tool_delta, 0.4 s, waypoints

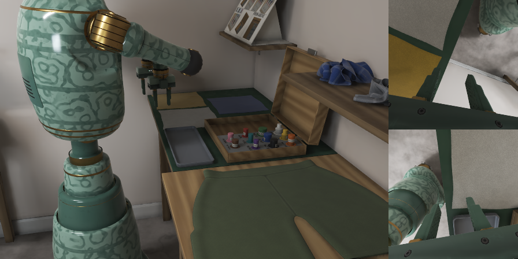R -144 528 1590, 0 100 1, 94 -1 35, 46. L -220 531 1782, -1 100 0, -94 -1 -35, 46. Base. Camera 630, 0 38 92, 100 1 0

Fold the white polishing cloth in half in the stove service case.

R500500500 L500500500 B547497443
